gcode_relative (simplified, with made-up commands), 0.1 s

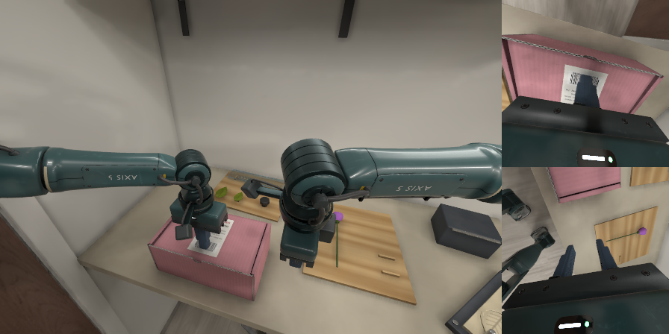R 376 -78 206, 25 -8 -97, 93 -26 26, 40. L 457 120 114, 0 0 -100, 27 96 0, 0. Base. Camera 117 2 548, 84 2 -54, 2 -100 0

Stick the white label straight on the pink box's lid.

T2 G91 G1 X2.4 Y5.6 Z21.5 A0.0 B0.0 C0.0 S40.0
